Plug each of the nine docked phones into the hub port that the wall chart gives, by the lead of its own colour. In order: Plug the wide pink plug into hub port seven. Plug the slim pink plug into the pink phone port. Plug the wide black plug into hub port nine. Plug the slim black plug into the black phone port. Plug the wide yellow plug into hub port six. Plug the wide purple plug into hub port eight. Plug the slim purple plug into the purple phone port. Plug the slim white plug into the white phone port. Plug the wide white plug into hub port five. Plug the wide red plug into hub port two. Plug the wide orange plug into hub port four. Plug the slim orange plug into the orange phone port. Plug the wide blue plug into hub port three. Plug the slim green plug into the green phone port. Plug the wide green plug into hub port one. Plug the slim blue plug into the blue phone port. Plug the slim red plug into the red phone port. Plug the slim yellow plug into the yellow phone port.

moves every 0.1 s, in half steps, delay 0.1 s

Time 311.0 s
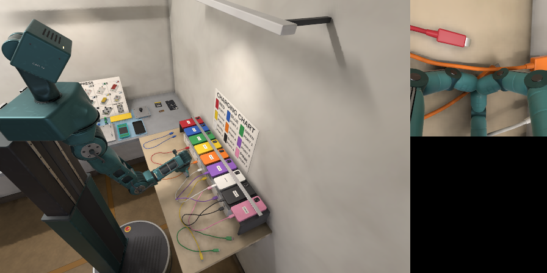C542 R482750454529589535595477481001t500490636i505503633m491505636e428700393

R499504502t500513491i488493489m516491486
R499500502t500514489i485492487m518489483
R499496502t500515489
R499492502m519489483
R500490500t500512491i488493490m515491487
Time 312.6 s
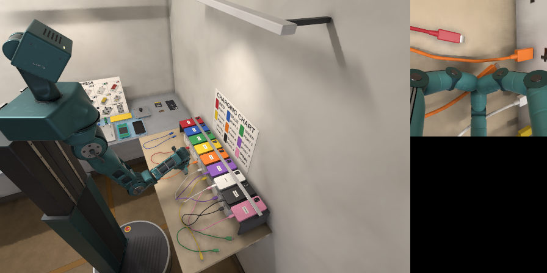C542 R481741453531589534594476475001t500490636i505503634m491505636e426700392

R525458483504528495500
R532458477504528495500
R536460475503528495500
R537462477502526496500
R534466483503524497500
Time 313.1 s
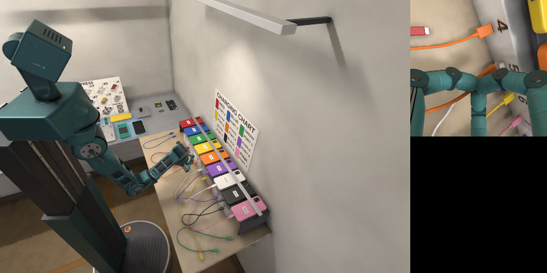C542 R488729448543586528583474451001t500490636i505503634m491505636e426701391

R530472487503520497500
R524482496502514496500
R520490500
R510496502
hold
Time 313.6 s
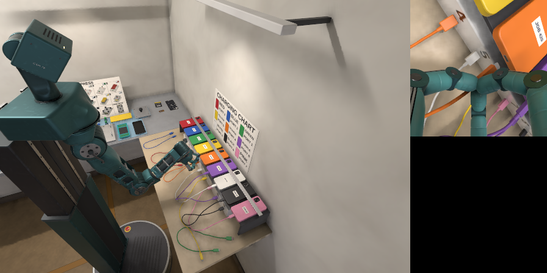C542 R496723445549584522574473439001t500490636i505503634m491505636e430699392

hold
hold
R504500502496498498500
R507500503494498499500
R507500503496498500500
R507500503
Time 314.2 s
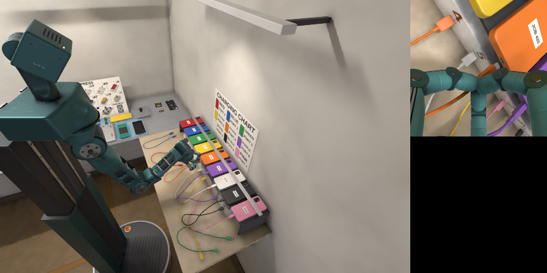C542 R497722445549585521575471440001t500490636i505503634m491505636e431699393

R509500504
R511500505
R513500506
R515498507t500512491i488493490m515491487
R518498508t500513490i487492488m517490485
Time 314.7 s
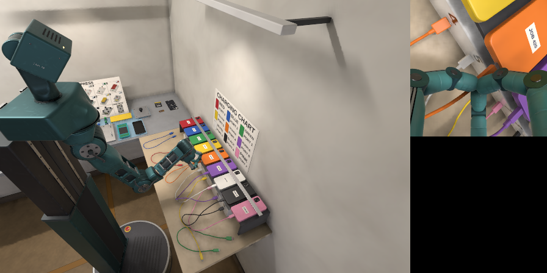C542 R499723446548585520575471441001t500490636i505503634m491505636e434698395

R520500509t500515489i485491486m519489483
Rt500515488m519489482
hold
R507500503
R502500501
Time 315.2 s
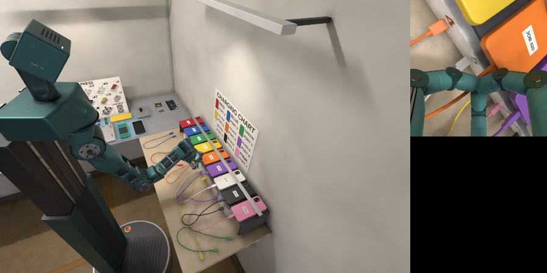C542 R500723447548585520575471441001t500490636i505503634m491505636e434697395

R500500500
R498500499
hold
R498500499t500514489i486492487m518490484
Rt500511492i489494491m515492488
hold
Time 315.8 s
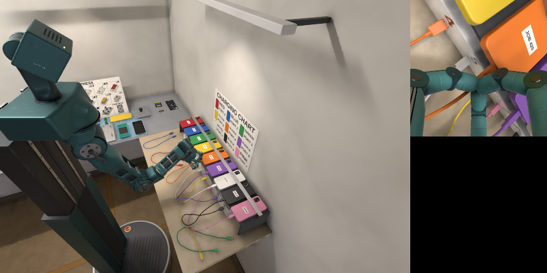C542 R500722447549585520575471440001t500490636i505503634m491505636e434698395

hold
Rt500512492
R496500498
hold
Rt500513490i488493489m516491486
Rt500514489i486492487m518490484
Rt500516488i484491485m519489482
Rt500516487i483490484m520488481
Rt500514488i485492486m518490483
Rt500506493i494497493m510494490
Rt500497498i505503500m499501497
